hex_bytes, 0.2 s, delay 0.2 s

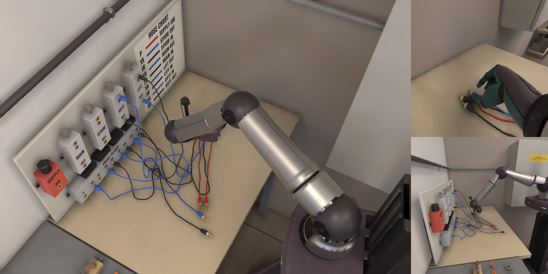R 16 1239 970, 1 77 64, 100 0 -2, 8, tips 15 30 124, 15 63 125, 7 44 74, -10 40 66, -22 39 59. Base. Camera 1280, 0 80 59, 100 0 0

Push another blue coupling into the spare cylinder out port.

7F57F87F6800800800EA2800800800800800800800800800800800800800800800800800800
